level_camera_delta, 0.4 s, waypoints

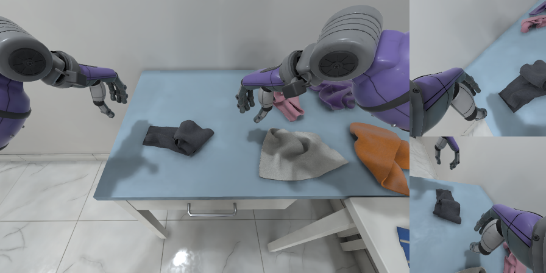R 115 302 314, 1 100 0, -58 1 81, 28, tips 15 25 124, 21 69 125, 4 69 125, -13 69 121. L -237 312 352, 1 100 1, -24 1 -97, 40, tips 15 -19 124, 21 -74 126, 4 -75 125, -13 -75 121. Base. Head 0 52. Camera 1264, 0 78 62, 100 0 0

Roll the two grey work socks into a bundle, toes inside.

R500500500500500500499t500499500i500500500m500500500r500500500 L514506499502531498499t500500500i499500500m500500500 E500500
